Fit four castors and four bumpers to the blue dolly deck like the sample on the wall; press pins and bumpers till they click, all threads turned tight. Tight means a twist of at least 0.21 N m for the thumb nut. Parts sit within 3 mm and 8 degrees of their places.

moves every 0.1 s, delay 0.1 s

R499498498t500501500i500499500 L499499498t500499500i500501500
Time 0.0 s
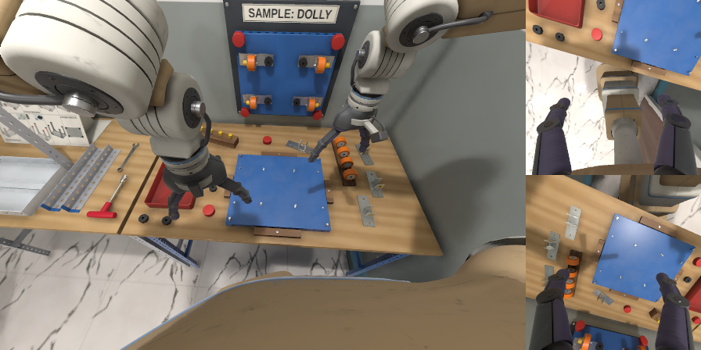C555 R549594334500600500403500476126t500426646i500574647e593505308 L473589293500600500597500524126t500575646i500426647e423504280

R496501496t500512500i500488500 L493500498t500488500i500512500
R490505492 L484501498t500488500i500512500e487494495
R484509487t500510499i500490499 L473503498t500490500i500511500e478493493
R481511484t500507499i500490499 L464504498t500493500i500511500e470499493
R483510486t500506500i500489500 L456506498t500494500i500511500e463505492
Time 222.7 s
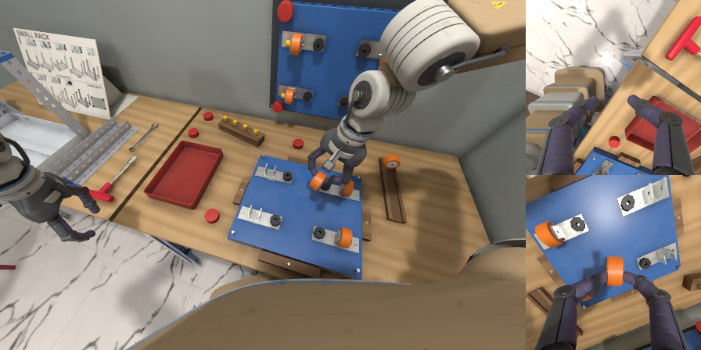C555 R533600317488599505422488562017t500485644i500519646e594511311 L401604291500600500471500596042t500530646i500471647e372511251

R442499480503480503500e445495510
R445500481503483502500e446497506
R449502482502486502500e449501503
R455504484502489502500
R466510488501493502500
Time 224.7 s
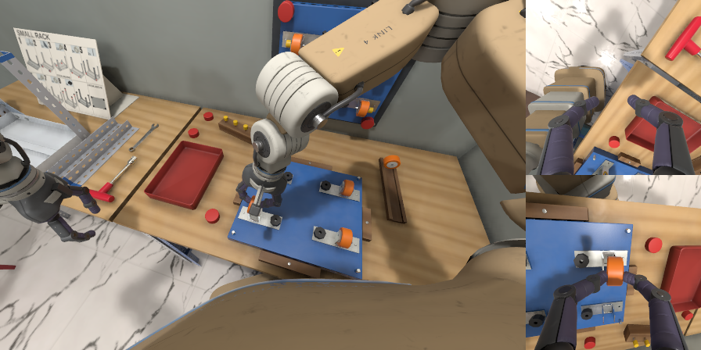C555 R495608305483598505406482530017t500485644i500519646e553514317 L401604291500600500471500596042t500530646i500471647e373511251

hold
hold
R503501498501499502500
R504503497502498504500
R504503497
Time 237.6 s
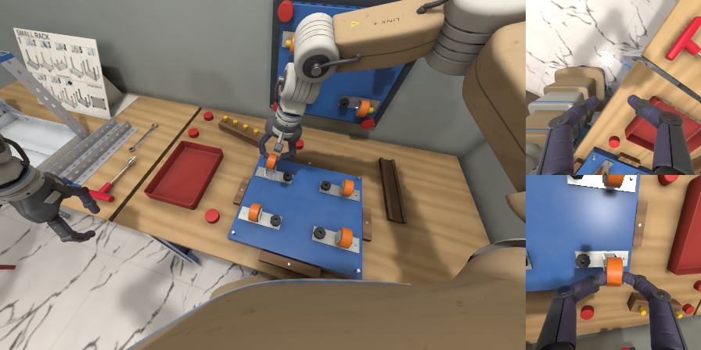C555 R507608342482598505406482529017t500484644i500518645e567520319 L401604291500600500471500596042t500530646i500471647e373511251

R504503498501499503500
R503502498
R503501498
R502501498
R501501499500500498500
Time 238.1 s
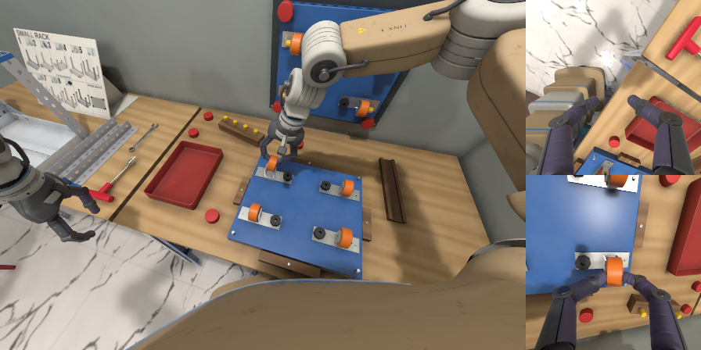C555 R508610342479598506406478528017t500484644i500518645e571522320 L401604291500600500471500596042t500530646i500471647e373511251

R500501500499500496500
R498502500498500494500
R498503500498500494500
R499502499499500496500
hold
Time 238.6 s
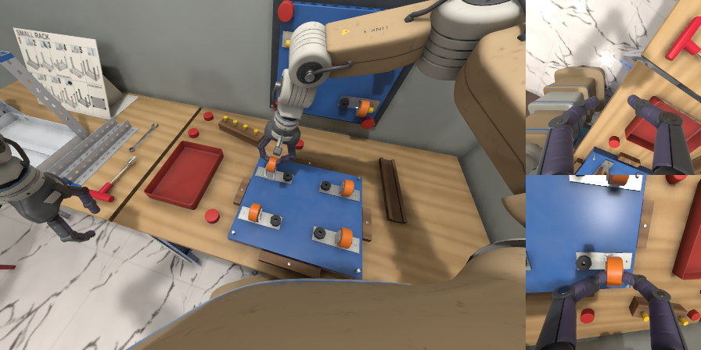C555 R507612342485599504405485528017t500484644i500518645e564522320 L401604291500600500471500596042t500530646i500471647e373511251

hold
hold
hold
hold
R500503500499500497500
R498507500499500494500
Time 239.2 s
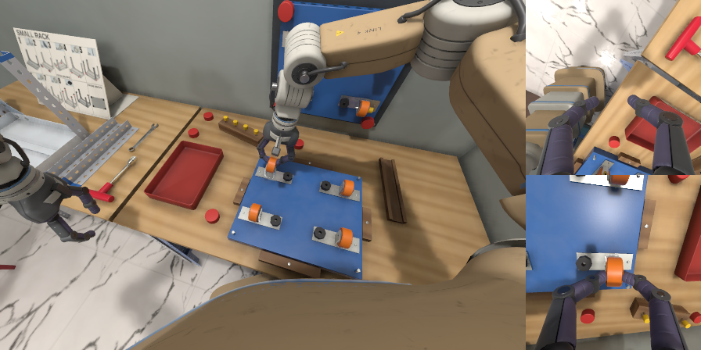C555 R507612342487599503405487528017t500484644i500518645e563522320 L401604291500600500471500596042t500530646i500471647e373511251

R498509499499500494500t500538474i500446453
R499509499499500495500
R500508499
R501506499500500499500
R501504499
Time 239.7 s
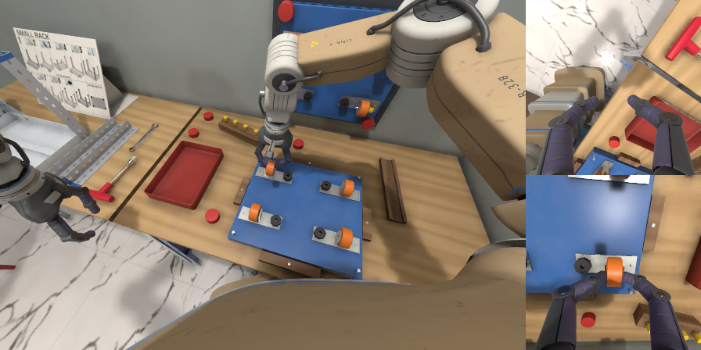C555 R506617342496600501404496528017t500484644i500518645e554525319 L401604291500600500471500596042t500530646i500471647e373511251

R501503499
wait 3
R501498499t500521490i500466482
Rt500501500i500499500
R502497499t500498500i500502500
R502495499t500496500i500503500
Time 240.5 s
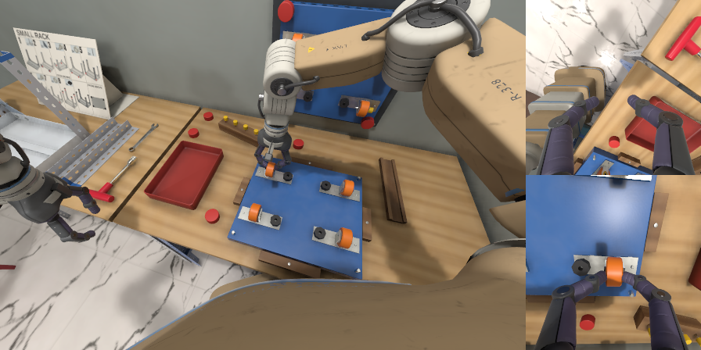C555 R506619342496600501404496528019t500483644i500519646e553526319 L401604291500600500471500596042t500530646i500471647e373511251

R501489500501497500500i500503500e498491498
R499483503502492501500t500498500
R497484509505483501500t500498500
R495490514507473501500t500497501i500502500
R493495518510464501500t500496501
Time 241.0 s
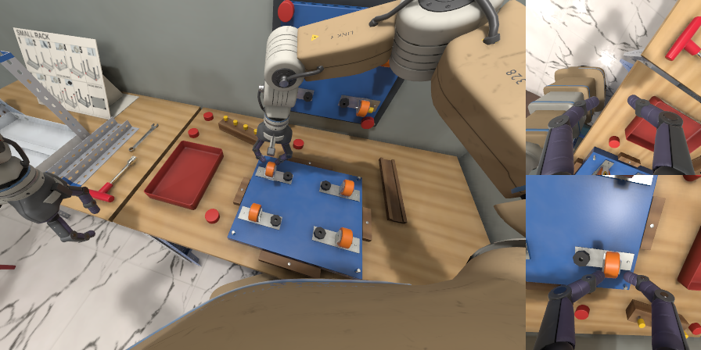C555 R505613345495600504401495515028t500479645i500523646e553521318 L401604291500600500471500596042t500530646i500471647e373511251

R492496519513458500500i500502500
R493497518514457498500
R494498516515456497500
R494499515516457496500t500499500
R494499515516459494500e501503501
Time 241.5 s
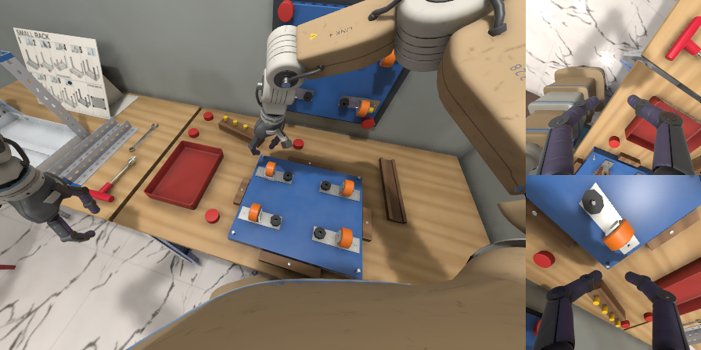C555 R501612355488597520418502443033t500475646i500525646e552517317 L401604291500600500471500596042t500530646i500471647e373511251

R495499514517459492500e503508503
R495500514517459491500e503508503
R495500513518460489500e503510503
R495499513519460488500e506516505
R495499513519462486500e506515504
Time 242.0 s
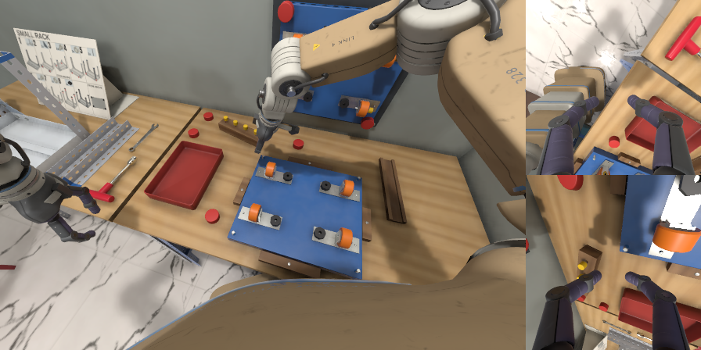C555 R497612364481591538482534408034t500474646i500525646e554520318 L401604291500600500471500596042t500530646i500471647e373511251

R495499514520462485500e501511503
R494500514521462483500e498507501
R495500513521463482500e501511502
R494499514522464481500e503513502
R494499515523466480500e501514502
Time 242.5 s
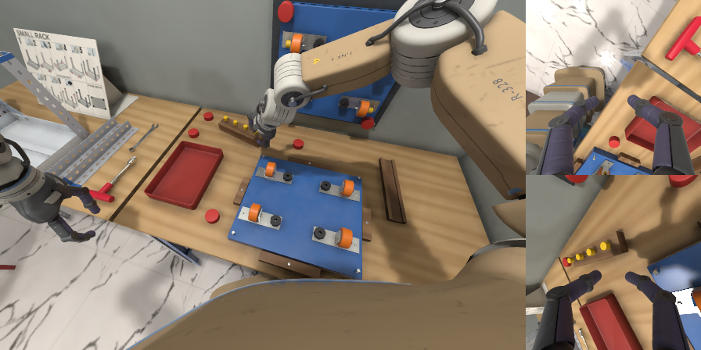C555 R493612372474581553554558438034t500474646i500525646e555525320 L401604291500600500471500596042t500530646i500471647e373511251

R495500515523468478500e498515502
R494500516524468476500e497515501
R493500517523470476500e497517502
R492500518523471476500e499520501
R493500518521475478500e497518500
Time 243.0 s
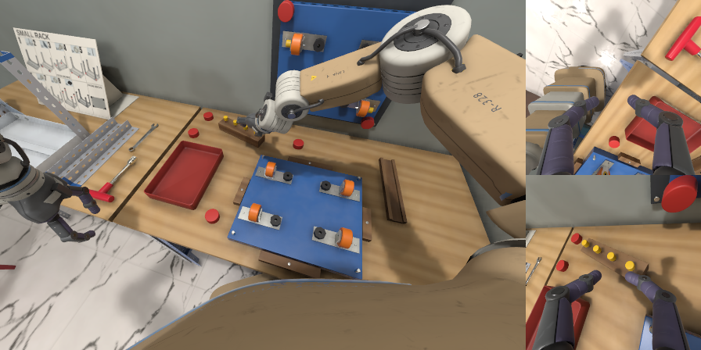C555 R489613382469567567593537506034t500474646i500525646e555532320 L401604291500600500471500596042t500530646i500471647e373511251

R494501518518481482500e494517499
R492502518513487487500e491519498
R492504517507492492500e488520497
R495506513
R498508506502499499500
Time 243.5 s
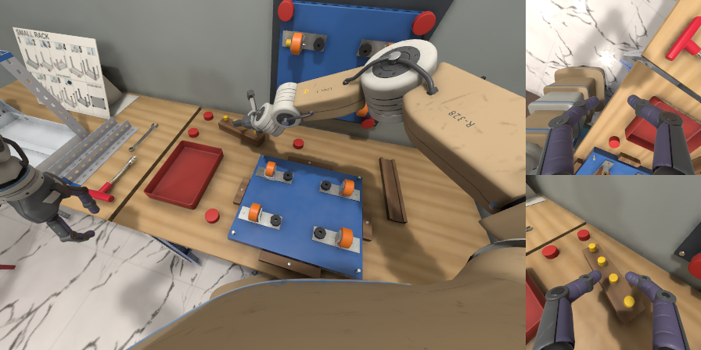C555 R484614392466558574591501541034t500474646i500525646e552541320 L401603291500600500471500596042t500530646i500471647e373511251

R500506502
hold
hold
R502498498
hold
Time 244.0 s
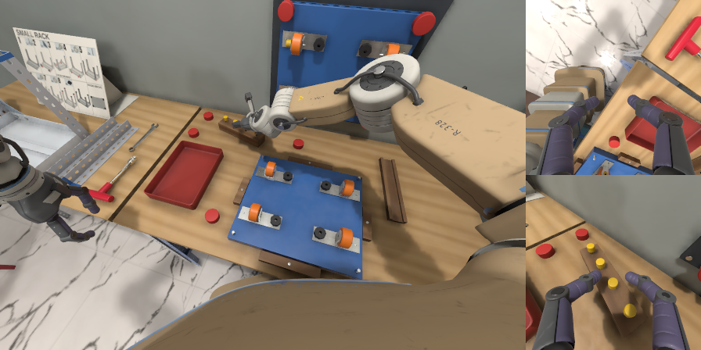C555 R483617395466557575591500542034t500474646i500525646e549545319 L401604291500600500471500596042t500530646i500471647e373511251

hold
hold
R501504499499500501500t500503500i500494499
R501509500t500518494i500474490
R501510499t500506499i500491498
R502509499t500519493i500474489
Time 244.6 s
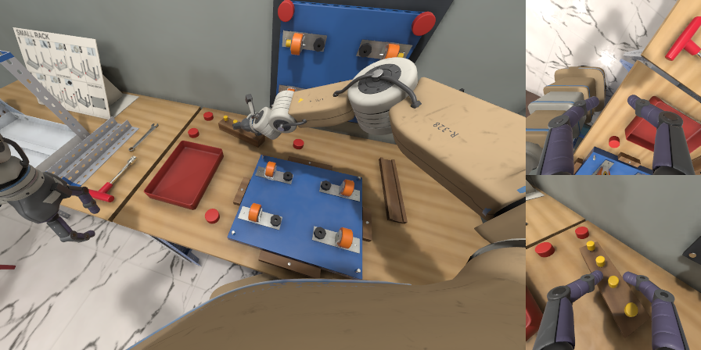C555 R483619395465558574591501542020t500480644i500517644e549546319 L401604291500600500471500596042t500530646i500471647e373511251

R502507499t500491503i500513505
R501506498t500490504i500517506
Rt500488504i500524508
R503507498i500522507
Ri500520506
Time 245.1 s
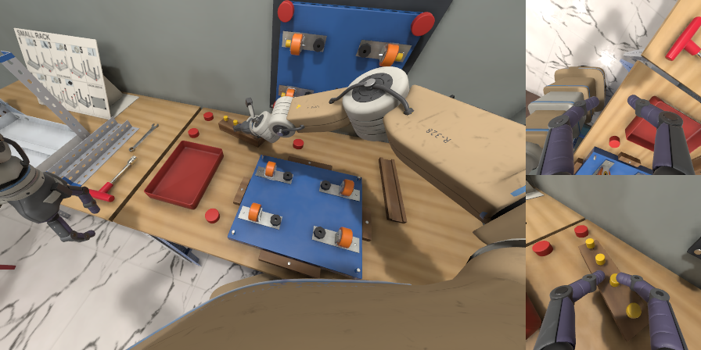C555 R483621395465557575591501542016t500479645i500512642e548549318 L401604291500600500471500596042t500530646i500471647e373511252

Ri500502500
Ri500494499
hold
R501497498i500495499
R501496498
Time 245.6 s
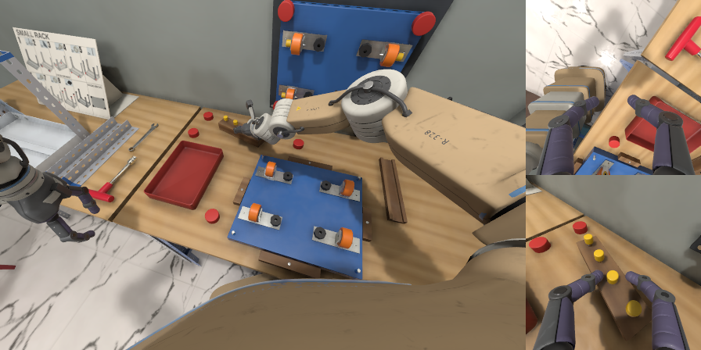C555 R483623395465558574591501542031t500477646i500525647e548550318 L401604291500600500471500596042t500530646i500471647e373511251

hold
hold
hold
Rt500505500i500495500
hold
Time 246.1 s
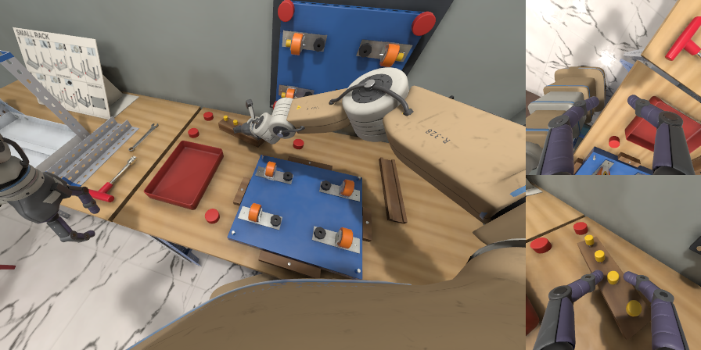C555 R483623394465558574591501542029t500477646i500523647e548549318 L401604291500600500471500596042t500530646i500471647e373511251

Rt500505500i500495500
Rt500505500i500495500
Rt500505500i500495500
Rt500505500i500495500
Rt500506498i500490497
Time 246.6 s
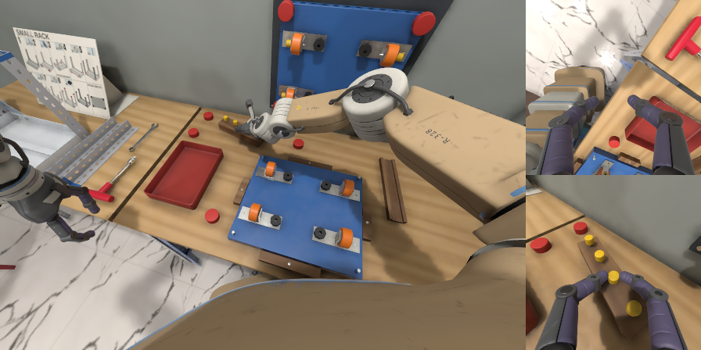C555 R483623394465558574591501542014t500485646i500516647e548549318 L401604291500600500471500596042t500530646i500471647e373511251

Rt500522488i500466481
Rt500536475i500450459
Rt500540470i500447450
R502495498i500446449
R502489498
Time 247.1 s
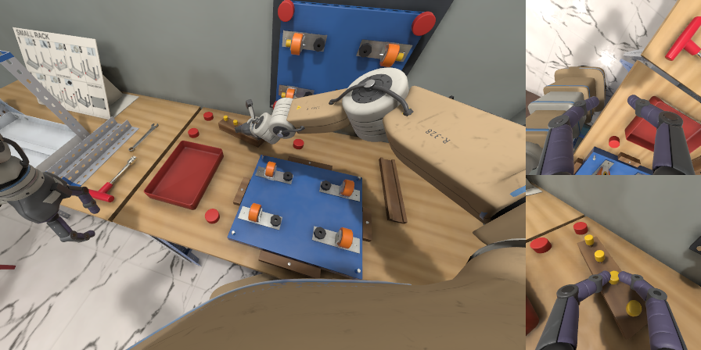C555 R483623394465558574591501542009t500489644i500514646e548549318 L401604291500600500471500596042t500530646i500471647e373511251

R501483499
R501481499t500538472
R503480498499500501500
R507476496497501503500
R513477490495502505500
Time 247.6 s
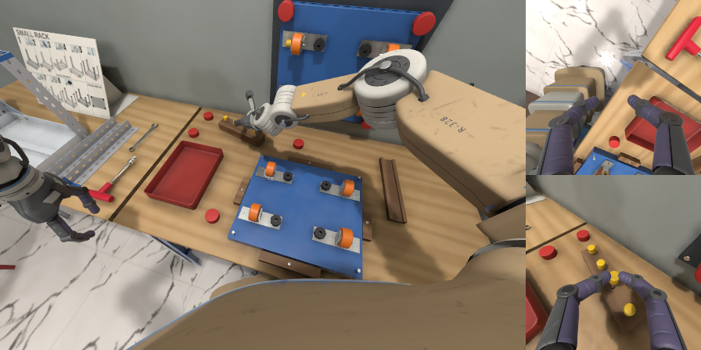C555 R484614394465558574591502542009t500489644i500514646e551543319 L401604291500600500471500596042t500530646i500471647e373511251

R521481484492503507500
R529488478489504509500
R534493474485506512500
R539495470481508514500
R546498466476510516500
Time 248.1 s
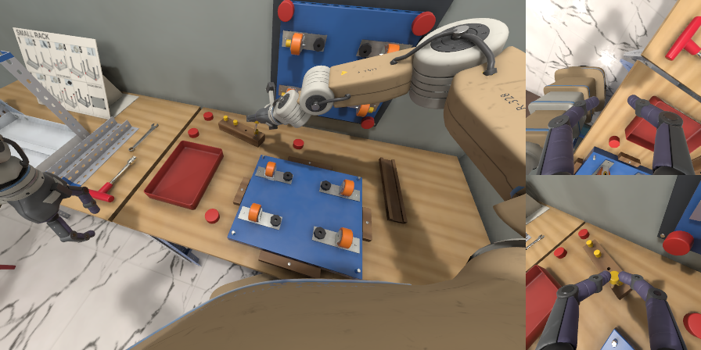C555 R497607383460565565592525531009t500489644i500514646e569534321 L401604291500600500471500596042t500530646i500471647e373511251

R549499464472513517500
R548499464470515517500
R546499465469516516500
R543499467469516513500
R542499468468516511500
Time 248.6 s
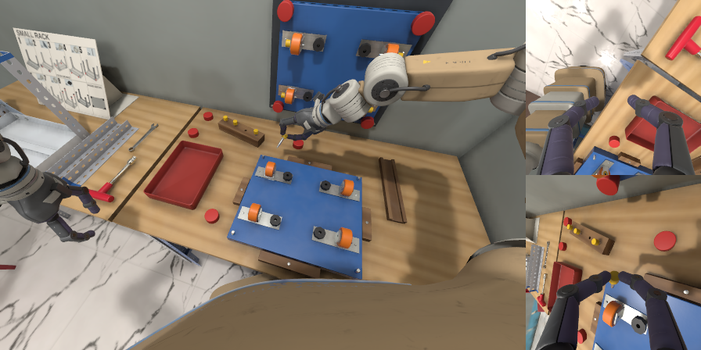C555 R521607364451578539581557487009t500489644i500514646e599533313 L401603291500600500471500596042t500530646i500471647e372511251

R542499468468517509500e528497481
R541499469468517507500e522497483
R542499468467518505500e519497484
R543499467467518503500
R545499465466519501500
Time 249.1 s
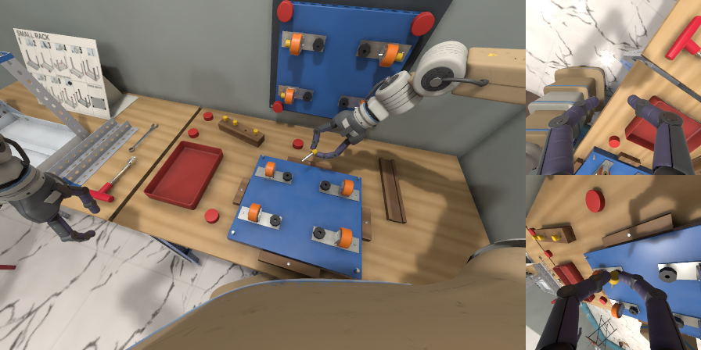C555 R542607347447584508560544433009t500489644i500514646e615532303 L401604291500600500471500596042t500530646i500471647e372511251

R548499463466519498500
R549499462467518496500
R547500462470516495500
R544502464475513495500
R539505469480510495500
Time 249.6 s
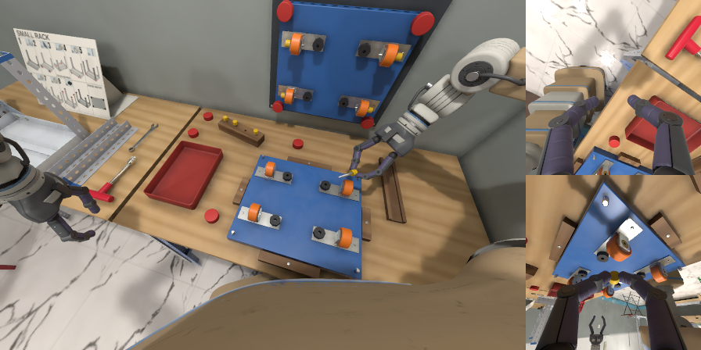C555 R567607327448582478533495406009t500489644i500514646e623533294 L401604291500600500471500596042t500530646i500471647e372511251

R532511474485507495500
R523515480490504497500
R514518487
R506515493
R502508497500500499500
